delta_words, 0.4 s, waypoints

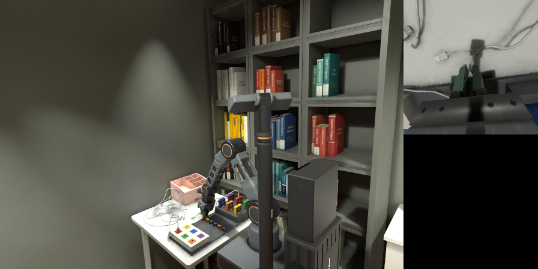R -29 734 1305, -22 94 25, 75 0 66, 11. Base. Camera 762, -1 18 98, 100 6 0

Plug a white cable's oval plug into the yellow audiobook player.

R right 9 up 4 near 9 tipnear 7 tipright 6 close 2 B500500500
